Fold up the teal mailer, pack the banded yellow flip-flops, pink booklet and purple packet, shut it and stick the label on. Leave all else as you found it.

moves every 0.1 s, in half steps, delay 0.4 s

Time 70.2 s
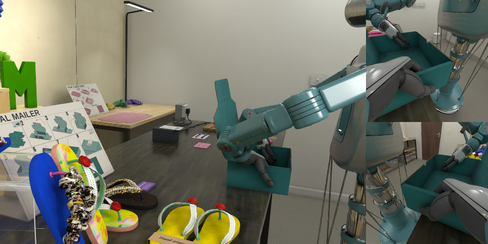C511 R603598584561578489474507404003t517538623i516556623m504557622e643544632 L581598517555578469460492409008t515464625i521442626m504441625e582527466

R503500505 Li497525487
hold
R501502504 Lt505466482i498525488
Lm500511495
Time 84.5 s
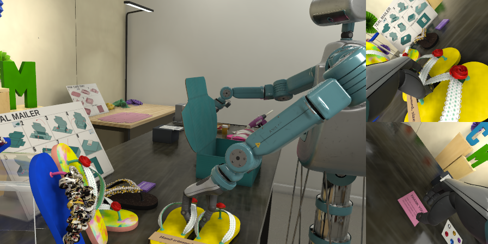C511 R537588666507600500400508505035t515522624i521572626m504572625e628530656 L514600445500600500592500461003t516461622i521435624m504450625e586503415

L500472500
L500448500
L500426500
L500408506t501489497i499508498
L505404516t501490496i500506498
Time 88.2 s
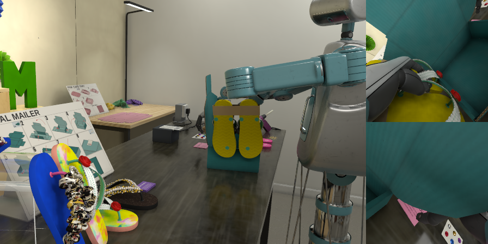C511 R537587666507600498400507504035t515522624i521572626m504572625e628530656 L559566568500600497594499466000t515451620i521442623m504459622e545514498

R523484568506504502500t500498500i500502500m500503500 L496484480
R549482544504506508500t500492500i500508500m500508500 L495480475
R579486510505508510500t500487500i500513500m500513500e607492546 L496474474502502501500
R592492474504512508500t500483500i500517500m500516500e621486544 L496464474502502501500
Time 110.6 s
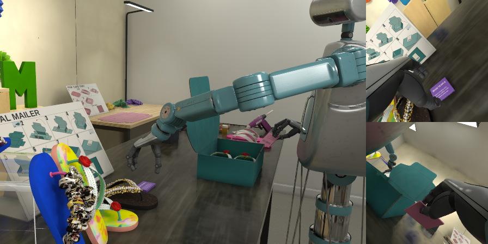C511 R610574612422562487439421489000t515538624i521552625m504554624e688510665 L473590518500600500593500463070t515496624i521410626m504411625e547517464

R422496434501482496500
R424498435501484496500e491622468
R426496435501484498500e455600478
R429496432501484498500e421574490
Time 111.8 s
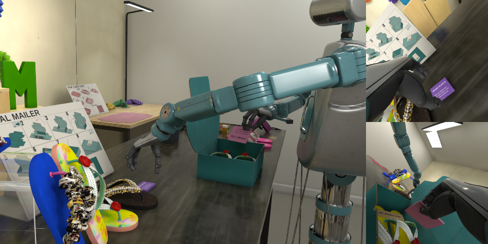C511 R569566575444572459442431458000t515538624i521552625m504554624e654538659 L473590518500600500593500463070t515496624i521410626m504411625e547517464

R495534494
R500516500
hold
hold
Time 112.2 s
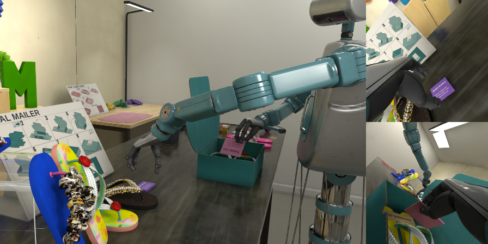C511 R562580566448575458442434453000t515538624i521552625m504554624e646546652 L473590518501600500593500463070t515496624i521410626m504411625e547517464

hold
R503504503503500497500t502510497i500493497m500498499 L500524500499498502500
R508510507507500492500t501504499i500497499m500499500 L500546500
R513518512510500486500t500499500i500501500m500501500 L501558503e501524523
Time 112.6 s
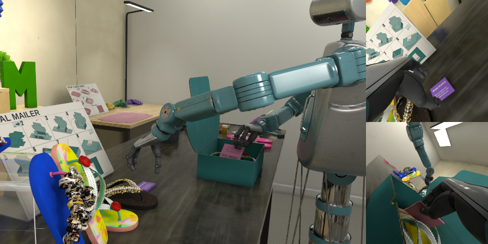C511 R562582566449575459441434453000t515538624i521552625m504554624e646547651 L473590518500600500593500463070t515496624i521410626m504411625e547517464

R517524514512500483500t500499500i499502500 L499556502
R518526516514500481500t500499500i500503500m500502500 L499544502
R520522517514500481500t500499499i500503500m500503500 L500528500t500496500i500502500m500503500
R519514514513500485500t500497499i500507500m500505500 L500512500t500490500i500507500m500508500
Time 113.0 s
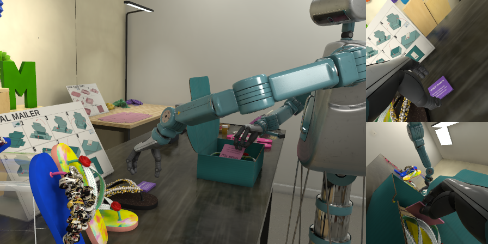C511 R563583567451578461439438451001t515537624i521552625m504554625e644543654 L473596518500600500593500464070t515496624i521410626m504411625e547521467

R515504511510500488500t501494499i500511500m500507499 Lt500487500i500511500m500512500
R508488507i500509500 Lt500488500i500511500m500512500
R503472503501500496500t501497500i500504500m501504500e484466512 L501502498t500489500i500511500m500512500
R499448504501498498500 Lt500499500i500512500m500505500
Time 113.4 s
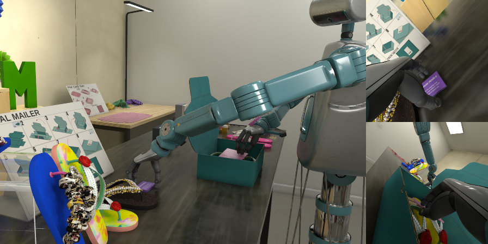C511 R567588571462587470432451446010t514533625i521556625m503559625e639536658 L473604518500600500593500464067t515494624i521411626m504412625e548524470

R496428507502494501500t500497501i500503501m500503501 Li500501500m500500499
R491432522506486502500t500491500i500509500m500509500 Lt500494499i500501499m500500499
R488446538510476501500t500486500i500514500m500514500 Lt501487498i500502498m500500499
R483456549512470502500t500483500i500517500m500517500 Lt501489499i500504499m500502500
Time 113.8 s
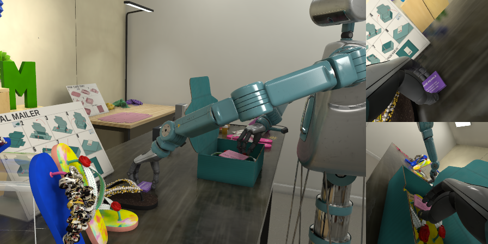C511 R569585572466590472430456444021t515528624i521565625m504565625e636528660 L473604518499600500593501464046t515484625i521423626m504423626e548524470

R480462557511468504500t500483500i500517500m500517500 Lt501489499i500507500m500504500
R480464559513466504500 Lt500490499i500507500
R480464559513466504500m500506500 Lm500505499
R478464558514466502500 Li500507499
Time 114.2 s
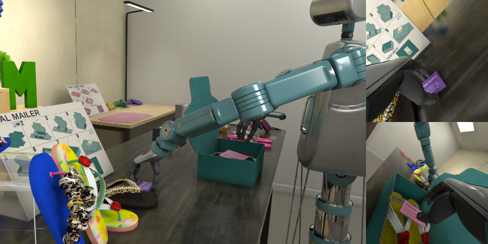C511 R568572578468591473438458433042t515518624i521576625m504576625e633509665 L473604518500600500593500464046t515483624i521422625m504422625e548524470

R480464559514464502500
R480464559516464503500e486442479
R482464557516466503500e493468487
R482466557516466503500e494484492
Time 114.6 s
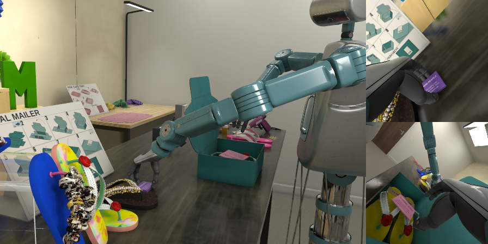C511 R564564590471592474458463417070t515504624i521590625m504590625e629486663 L473604518499600500593500464045t515483624i521423626m504423625e548524470

R482466557514466502500e492494493
R480466557514466502500e489502495
R480466557513466504500e489508496
R481466555513466504500e483512495
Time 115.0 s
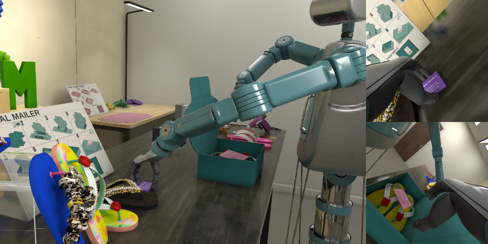C511 R560556603474594476482471406071t515504624i521590625m504590625e627477660 L473604518500600500593500464045t515483624i521423626m504423625e548524470

R483468553514468502500e481518494
R486474544512474502500e481518494
R488482532508482502500e487516496
R493490517506490502500
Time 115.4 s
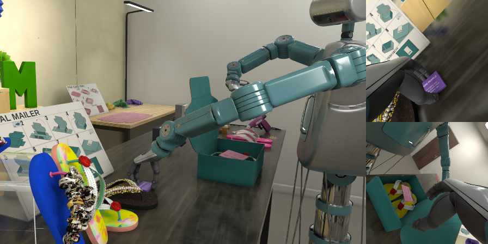C511 R556548615477595480507481402071t515504624i521590625m504590625e625479659 L473604518500600500593500464045t515483624i521423625m504423625e548524471

hold
hold
hold
hold
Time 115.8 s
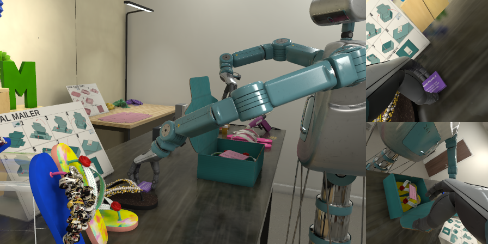C511 R554543624479596483524488404071t515504624i521590625m504590625e622482658 L473604518500600500593500464045t515483624i521423625m504423625e548524470

L500496500
L500486500
L500460500
L503434497
L520422483
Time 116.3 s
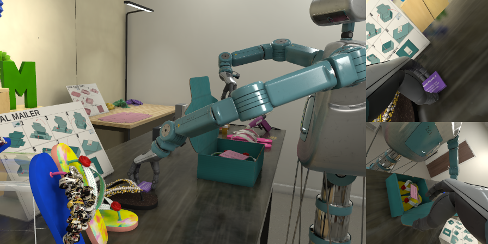C511 R554543624479596484524489404071t515504624i521590625m504590625e622481658 L473604518500600500593500464045t515483624i521423625m504423625e548524470

L542426467
L562438456e526456408
L576450457501502498500e534462410
L592462472501504498500e540474418
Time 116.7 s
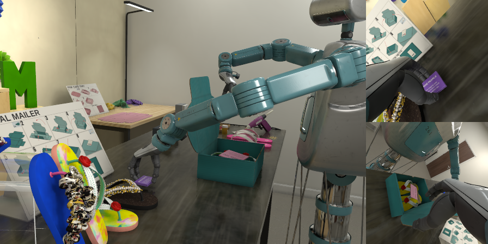C511 R553543624479596483524489404071t515504624i521590625m504590625e622481658 L475593517499600500593501464045t515483624i521423625m504423625e548518462

L602470490501504498500e537482436
L606472501501504498500
L607476506501506498500
L609476506501506498500
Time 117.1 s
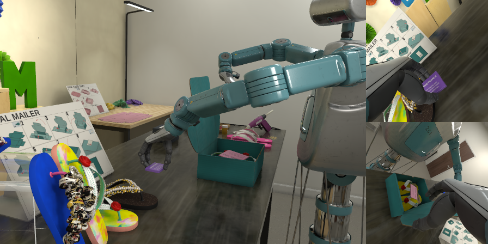C511 R553543624479596483524489404071t515504624i521590625m504590625e622482658 L487582509499600500593501463045t515483624i521423625m504423625e554510443

L606478510499506497500
L596484530499506497500
L582492555499506497500
L568498578e459516552
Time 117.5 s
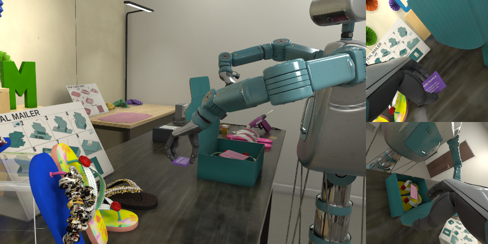C511 R553543624479596483524489404071t515504624i521590625m504590625e622481658 L513575509499600501591501459045t515483624i521423625m504423625e562508433

L560500592500504500500e447520576
L556502597500506500500e448526588
L556502595501506498500e453524592
L556502595501504498500
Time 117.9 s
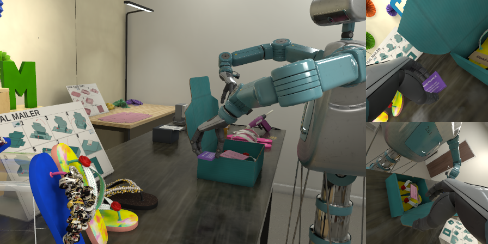C511 R554543624479596484524489404071t515504624i521590625m504590625e622481658 L529573517499600500590501456045t515483624i521423625m504423625e559510437

L553504592500504500500
L543518576500504500500
L532538554
L516564524500502500500e505536531
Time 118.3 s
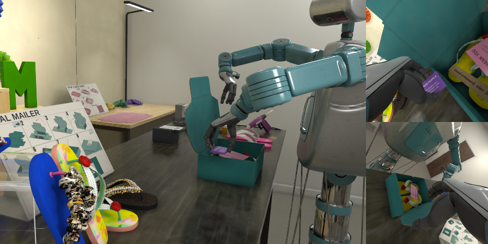C511 R553543624479596484524489404071t515504624i521590625m504590625e622481658 L542573540500600500588500453045t515483624i521423625m504423625e549515456

L502582501e511536504
L497586489e516536490
L497578489e516534490
L498556493
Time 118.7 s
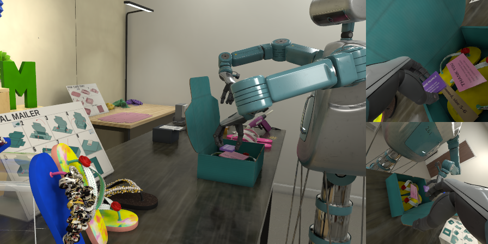C511 R553543624479596484524489404071t515504624i521590625m504590625e622481658 L549579552500600500587500451045t515483624i521423625m504423625e547523471

L499534497
L500514500
hold
L500500500
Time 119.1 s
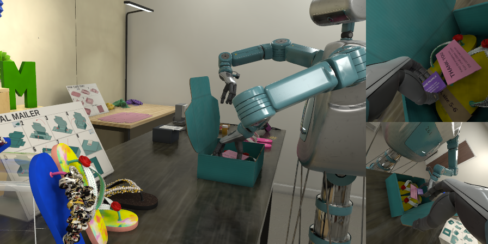C511 R553543624479596484524489404071t515504624i521590625m504590625e622481658 L549596550500600500587500451045t515483624i521423625m504423625e550530469

hold
Lt501489498
Lt501494500i500503500m500502500
Lt499500500i500501500m500501500
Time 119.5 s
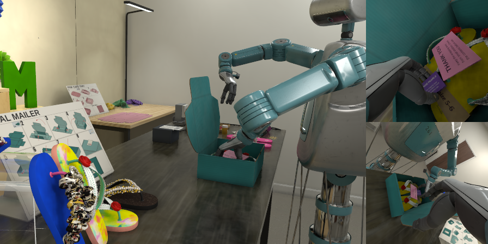C511 R553543624479596484524489404071t515504624i521590625m504590625e622481658 L549599550500600500587500451045t515483624i521423625m504423625e551531469

Lt500501500i500499500m500499500
Lt500501500i500498500m500498500
Lt500502500i500497500m500497500
Lt500502500i500497500m500497500
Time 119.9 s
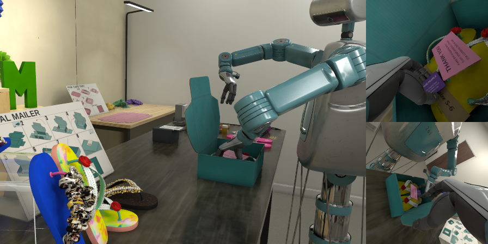C511 R553543624479596484524489404071t515504624i521590625m504590625e622481658 L549599550500600500587500451046t515484625i521423626m504423625e551531469

Lt500506500i500494500m500495500
Lt500505500
hold
Lt500501500
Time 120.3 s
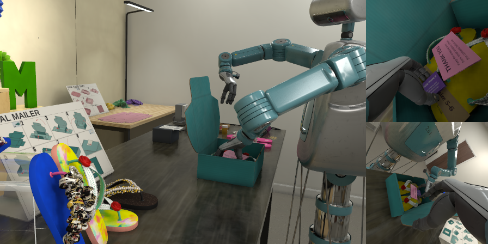C511 R553543624479596484524489404071t515504624i521590625m504590625e622481658 L549599550500600500587500451051t515486625i521420626m504420625e551531469

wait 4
L500492500
L500476500
L500450500
L500422500e485460495
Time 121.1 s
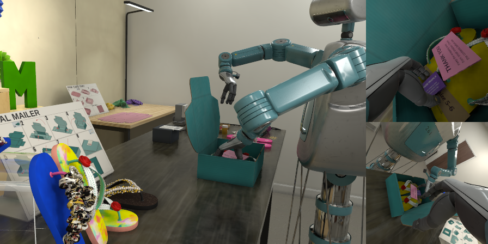C511 R553543624479596484524489404071t515504624i521590625m504590625e622481658 L549599550500600500587500451060t515491625i521415626m504416625e551531469

L498406499500502500500e481448492
L497408497499508502500e483446486
L491428495501518503500t500505500i500495500m501494500
L484454491501528504500
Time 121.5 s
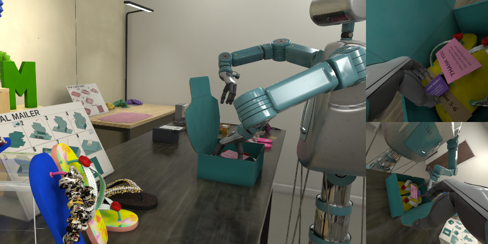C511 R553543624479596483524489404071t515504624i521590625m504590625e622481658 L549589550500600500587501451060t515491625i521415626m504416625e549526468

L481470488503536505500
L481478486503540505500
L479478485503540505500
L479480487503538505500
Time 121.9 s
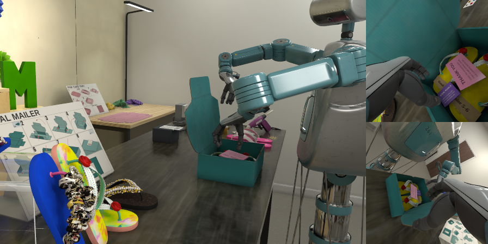C511 R553543624479596483524489404071t515504624i521590625m504590625e622481658 L547573549497600501580503441067t515494625i521412626m504412625e547516463

L479480487503538505500
L479478487503540505500
L479478485503540505500e512462468
L479480485503540505500
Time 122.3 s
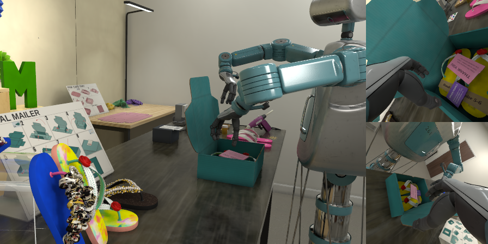C511 R553543624479596483524489404071t515504624i521590625m504590625e622481658 L542569546494600504560507420070t515496625i521411626m505410625e550510452

L477478487502540507500
L479478487502540507500
L479478487503540505500
L477480487501538504500
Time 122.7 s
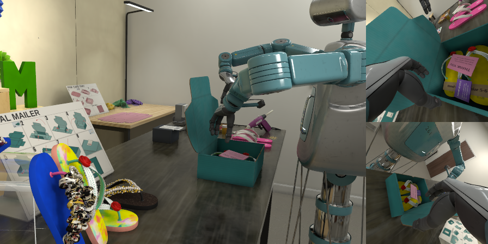C511 R553543624479596483524489404071t515504624i521590625m504590625e622481658 L538564543492599508534510406070t515496625i521411626m505410625e552503446

L477480487502538507500
L479478487502540507500
L481478486503542505500
L481478486503542505500
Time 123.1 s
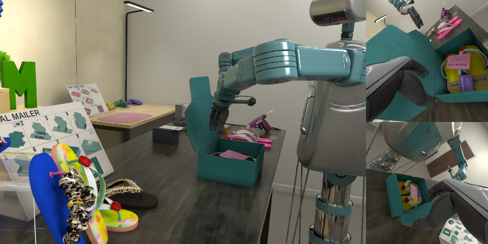C511 R553543624479596484524489404071t515504624i521590625m504590625e622481658 L533559540490599512505513401070t515496625i521411626m505410625e553497443

L479478487503540505500
L478478489503540505500
L481480488502540507500
L479480487502540507500
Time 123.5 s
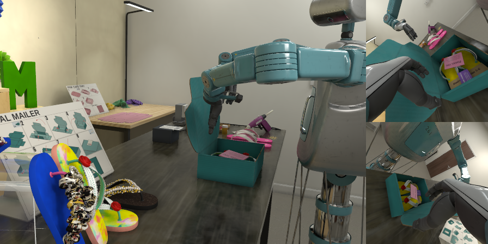C511 R553543624479596484524489404071t515504624i521590625m504590625e622481658 L528554537490598518472514405070t515496625i521411626m505410625e554499443

L479480487502540507500e485496529
L477478487500540506500e484492533
L477478487500540506500e482492536
L479480487503540505500e481494540
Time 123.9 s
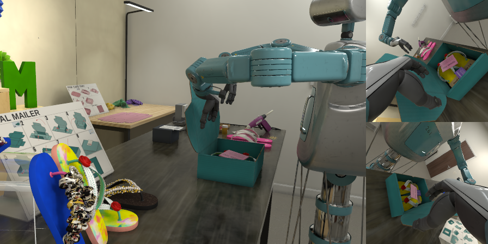C511 R553543624479596484524489404071t515504624i521590625m504590625e622481658 L524549535492597522445515418070t515496625i521411626m505410625e551501447

L480482490503534505500
L484484491501526504500
L491490495499518504500
L496496499
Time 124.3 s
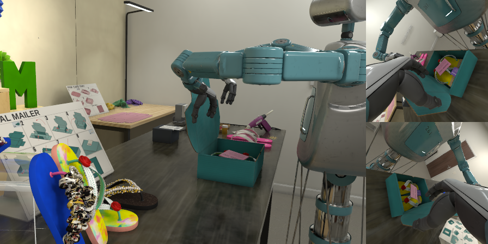C511 R553543624479596484524489404071t515504624i521590625m504590625e622482658 L520545532495597526425513435070t515496625i521411626m505410625e548500455

hold
hold
hold
R483504507 L483504507
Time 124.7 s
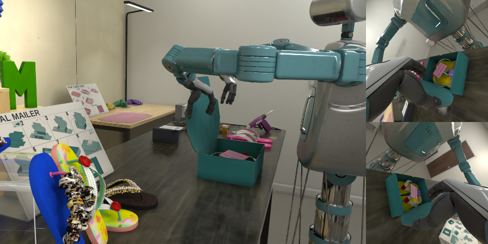C511 R553543624479596484524489404071t515504624i521590625m504590625e622481658 L517543531496596527416512446070t515496625i521411626m505410625e546499459

R463508512 L466508517
R445510502 L462512536500498500500
R440510485500502500500 L469512553499494502500
R455506469501512503500 L487506555501486504500
R474502463503522503500 L505502545501478504500
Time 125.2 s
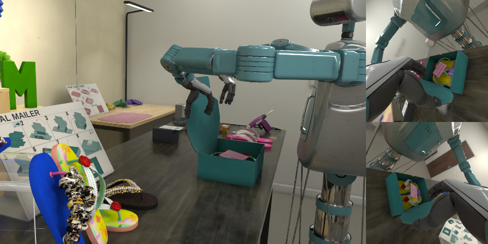C511 R550544625479596484524489404071t515504624i521590625m504590625e618483656 L514544533496596527417512446070t515496625i521411626m505410625e545499463

R492498470505530504500 L515498528500468506500e507490464
R501498482505536504500 L514498510498462506500e512484447
R508498488503540503500 L514496502499462504500
R512498489502540501500 L516498501497462501500
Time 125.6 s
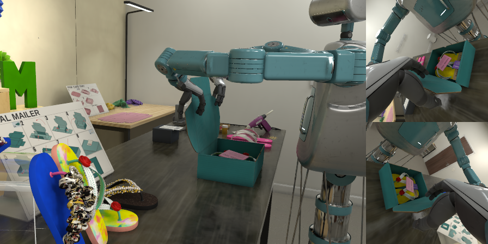C511 R540545619476596487514490401071t515504624i521590625m504590625e612484652 L511546544491596525424510436070t515496625i521411626m505410625e543500470

R510496488503540499500e535474515 L516496503496460499500m499500500
R508496488503540497500e526480510 L515498505496460499500t501500500
R509498486502540494500t502500500e521482507 L517498507496460499500
R508498481500540494500e515478500 L518496510497460497500t503499500m498499500
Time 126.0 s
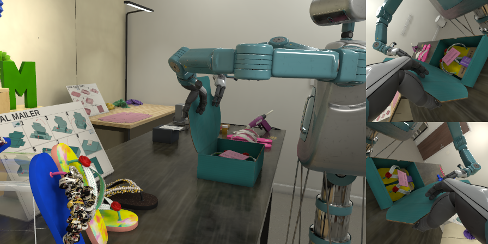C511 R541545617473596496489493401071t514503624i521590625m505590625e619478656 L513545545483596520441506419071t514497624i521411626m505410625e546497460

R505496478500540494500t503501500e510472495 L519496512497460495500m498498500
R503496476498540493500t504501501i500501500m498503501e502466486 L519498514498460493500i500499500m498496500
R504498468495538494500 L523498520499462491500t504498501
R504498459494534494500t504501501i500502500m498505501 L530498526500466492500t504499501i500498500m499495501
